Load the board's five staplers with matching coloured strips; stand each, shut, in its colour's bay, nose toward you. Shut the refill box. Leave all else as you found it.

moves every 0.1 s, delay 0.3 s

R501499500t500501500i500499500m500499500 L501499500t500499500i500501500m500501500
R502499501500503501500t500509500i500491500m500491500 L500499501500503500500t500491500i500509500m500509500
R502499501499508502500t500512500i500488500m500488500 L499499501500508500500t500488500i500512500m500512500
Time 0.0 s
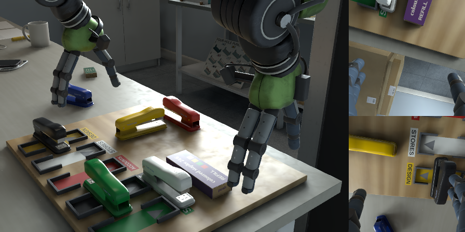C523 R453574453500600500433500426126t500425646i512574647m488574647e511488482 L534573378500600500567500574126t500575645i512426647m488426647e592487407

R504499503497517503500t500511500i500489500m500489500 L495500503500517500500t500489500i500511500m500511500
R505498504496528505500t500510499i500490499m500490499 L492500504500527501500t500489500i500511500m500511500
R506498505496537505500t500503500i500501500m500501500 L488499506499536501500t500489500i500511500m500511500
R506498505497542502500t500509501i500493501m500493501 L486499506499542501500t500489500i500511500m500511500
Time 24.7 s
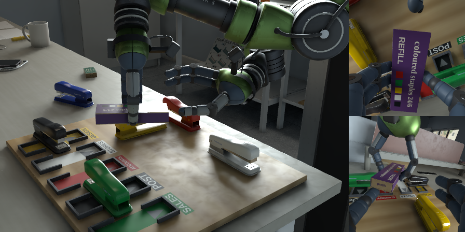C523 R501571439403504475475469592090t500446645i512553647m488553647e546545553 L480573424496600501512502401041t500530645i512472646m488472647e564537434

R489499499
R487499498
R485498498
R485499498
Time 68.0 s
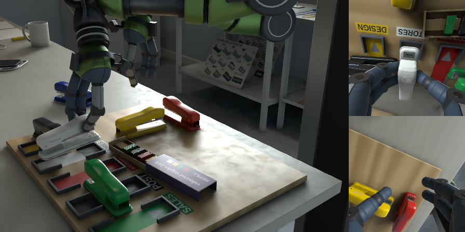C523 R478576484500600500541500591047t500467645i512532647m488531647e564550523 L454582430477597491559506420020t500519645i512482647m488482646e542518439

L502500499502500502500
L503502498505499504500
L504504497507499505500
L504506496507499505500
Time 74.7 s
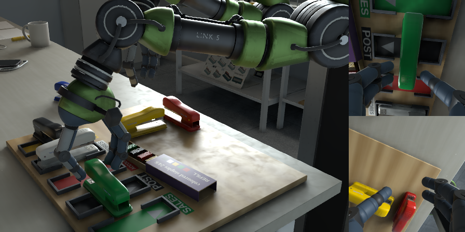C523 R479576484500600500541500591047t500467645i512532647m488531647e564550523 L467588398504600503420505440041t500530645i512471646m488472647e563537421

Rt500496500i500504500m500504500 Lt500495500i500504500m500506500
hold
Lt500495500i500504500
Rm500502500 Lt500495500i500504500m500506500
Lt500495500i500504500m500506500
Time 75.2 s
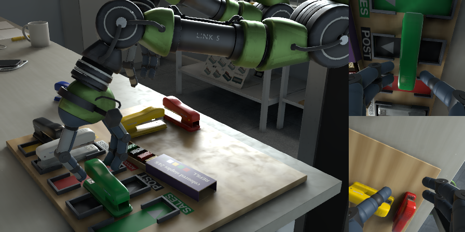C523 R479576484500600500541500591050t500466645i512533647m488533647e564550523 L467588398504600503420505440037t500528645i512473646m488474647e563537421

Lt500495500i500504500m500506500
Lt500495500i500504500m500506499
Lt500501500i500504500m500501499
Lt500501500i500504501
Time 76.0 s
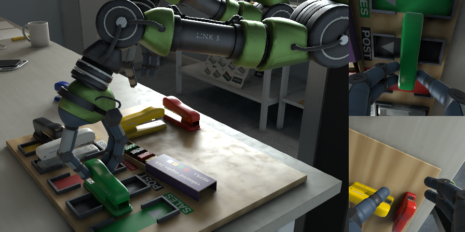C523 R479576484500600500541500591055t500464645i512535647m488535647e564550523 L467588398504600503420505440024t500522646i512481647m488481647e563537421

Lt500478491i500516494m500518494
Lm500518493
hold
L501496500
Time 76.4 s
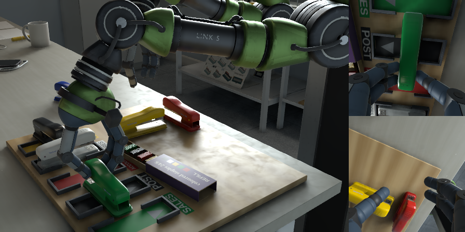C523 R479576484500600500541500591055t500464645i512535647m488535647e564550523 L467588398504600503420505440020t500519644i512482646m488482646e563537421

L501489500
R501496500 L506480503500498500500
R502491499500500499500 L513469508500494500500
R504487490499498496500 L526468517500486499500
R508487476497495490500 L540477527500478499500
R511492461496492484500 L551489535499472499500
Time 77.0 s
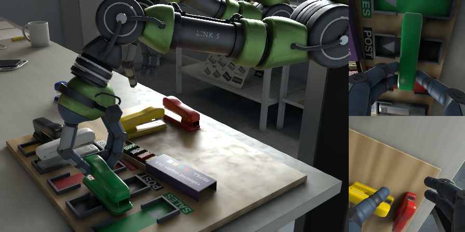C523 R479576484500600500541500591055t500464645i512535647m488535647e564550523 L467585398504600503421505439020t500519644i512482646m488482646e564537421

R514501449495490478500 L557496539499468499500
R517508441495489475500 L559498540499467498500
R518512437495488473500 L560499540499467498500
R519514436496488473500 L558503538500469498500
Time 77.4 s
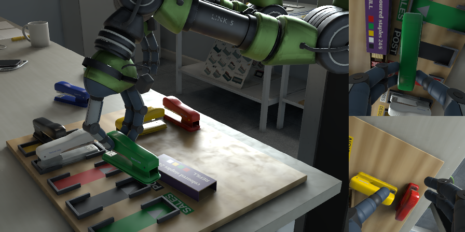C523 R481573477509600498537498593055t500464645i512535647m488535647e557551521 L478578406504600504435505424020t500519644i512482646m488482646e571541425

R519515435496488472500 L552509534500471498500
R518517439497489474500 L540514526500478498500i500517493
R516522447498491477500 L525517516500486498500
R512524460498493483500 L512515508
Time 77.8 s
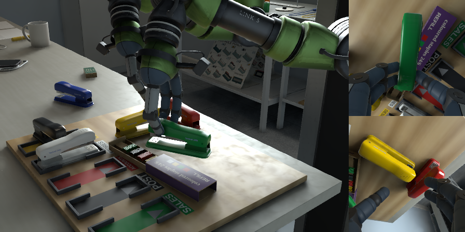C523 R487576458538592497523494597055t500464645i512535647m488535647e542552515 L497577419503600504467505406020t500519644i512482646m488482646e583547430

R508523476 L505510503
R505517489499498496500
hold
R502504500
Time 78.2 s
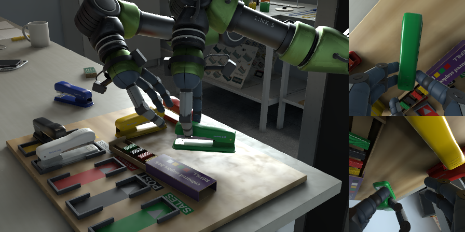C523 R492581441560580501510491599055t500464645i512535647m488535647e530549505 L506582425503600505485505401020t500519644i512482646m488482646e590549432

hold
hold
hold
L501501499499500498500
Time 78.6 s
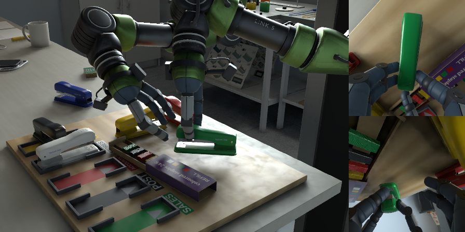C523 R494587436565576502507492599055t500464645i512535647m488535647e528549504 L507584426504600505486506401020t500519644i512482646m488482646e590549432

L501503499499500496500
L501507499499500495500
L501509500
L501509500
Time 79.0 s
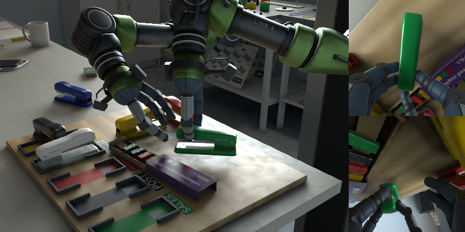C523 R494587437565576502507492599055t500464645i512535647m488535647e529549504 L507584426505600505486506401020t500519644i512482646m488482646e590549432

L501507500
R501499500 L501504500
hold
hold
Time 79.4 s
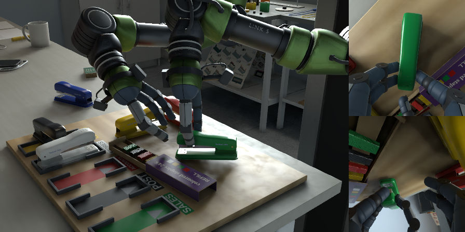C523 R494587437565576502507492599055t500464645i512535647m488535647e529549504 L507587425509600504487505401020t500519644i512482646m488482646e589548432

R503502500 Lt500485495i500513495m500513496
R507506499 Lt500495499i500505499m500505499
R512510498 Lt500501500i500499500m500499500
R515513497 Lt500502500i500498500m500498500
R515513497 L500500500500504501500t500503500i500497500m500497500
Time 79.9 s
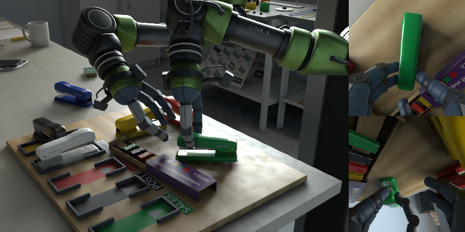C523 R494587437565576502507492599055t500464645i512535647m488535647e529549504 L507588425509600504487506401020t500519645i512482646m488482646e589548432

R512511498 L499500500501509502500t500503500i500496500m500496500
R509508499 L498500500502515504500t500509500i500491500m500491500
R506506499 L498500500502520505500t500507500
L498500500502520505500
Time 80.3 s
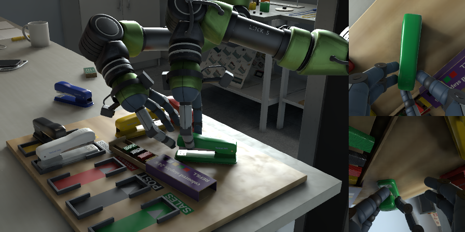C523 R498591436565576502507492599055t500464645i512535647m488535647e531549505 L507588425509600504486505401025t500522645i512480646m488480647e589548432

R504503500500500499500t500499501 L498500499502516504500t500502500m500497500
L499500499502510503500
Rt500498501
Rt500497501
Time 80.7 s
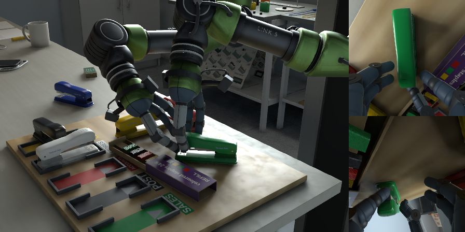C523 R499593435565576501508492599053t500465645i512535647m488535647e532550506 L506588426505600505467506406041t500530645i512472647m488472647e593549431

hold
Rt500496502
hold
Lt500489500i500488500m500512501
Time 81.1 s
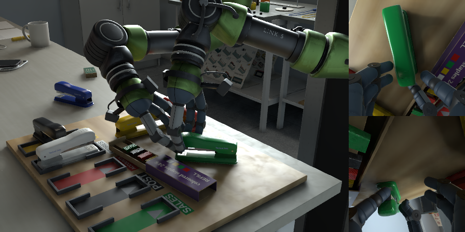C523 R499593435565576500508493599053t500465645i512535647m488535647e532550506 L505588425503600506458507409042t500530645i512471647m488471647e595550431

Rt500496501
Rt500495501 Lm500512500
Lm500511499
Lt500496500
Lt500494500m500512498
Rt500494501 Lt500492500m500516496
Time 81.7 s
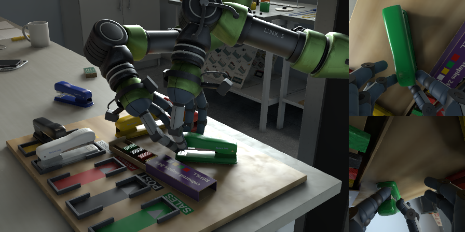C523 R499593435565576500508493599053t500465646i512535647m488535647e533550506 L505588425503600506458507409033t500521645i512461647m488481648e595550431

Lt500490499m500517495
Rt500494500 Lt500489497m500519492
Lt500488495m500520492
Rt500494500 Lt500487493
Rt500494501
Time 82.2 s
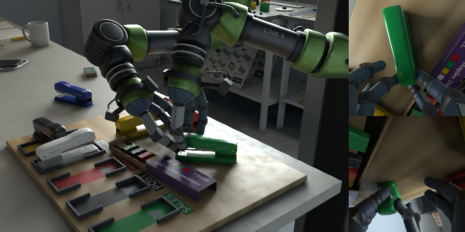C523 R499593435565576500508493599054t500465646i512535647m488535647e533550506 L505588425503600506458507409032t500521647i512459647m488484649e595550431

hold
Rt500494501
L501499500
Rt500493501 L502496500500500501500
L504491499500500502500
L507483499500500504500
L509476498500500506500
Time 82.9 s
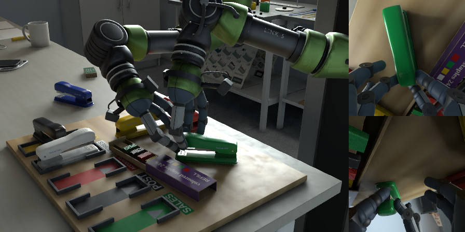C523 R499593435565576500508493599054t500464645i512535647m488535647e533550506 L505588425503600506458507409031t500520645i512459647m488485649e595550431

L514471498501500508500
Rt500496501 L519470497501500509500
L525471496501500510500
Rt500497501 L529473496501500510500
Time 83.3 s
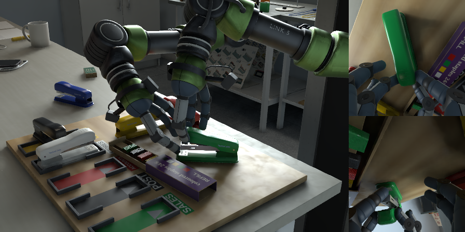C523 R499593435565576500508493599056t500462645i512535647m488535647e533550506 L507584425499600507458506409031t500520645i512459647m488485649e597550431

Rt500498501 L533477495501500510500
Rt500499500 L536480495501500510500
Rt500501500 L538486494502500509500
L539491494502500509500
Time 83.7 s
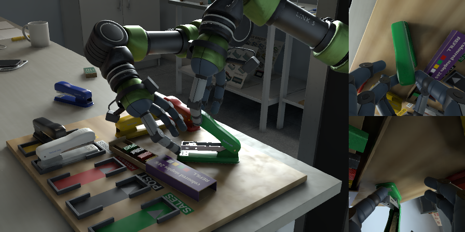C523 R500593435565576500508493599058t500460646i512535647m488535647e533550506 L513574424488599508458502409030t500520645i512459647m488484649e607552430

Rt500502500 L540497494501500509500
Rt500503500 L541503495501500509500t500500501m500506497
L540509495501500509500t500500502m500509495
Rt500504500 L538514495501500509500m500511495
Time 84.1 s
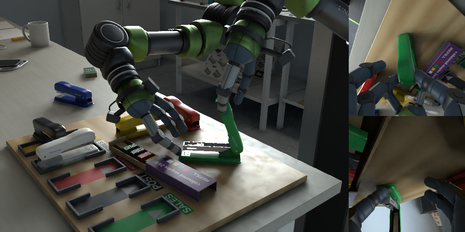C523 R500593435565576500508493599058t500460646i512535647m488535647e533550506 L525569423477597510458499409030t500519645i512459647m488484649e623551429

L531514495501500508500t500496501m500514493
Rt500504499 L523513497501500506500t500492499m500515493
Rt500504499 L514509498t500488497m500517494
hold
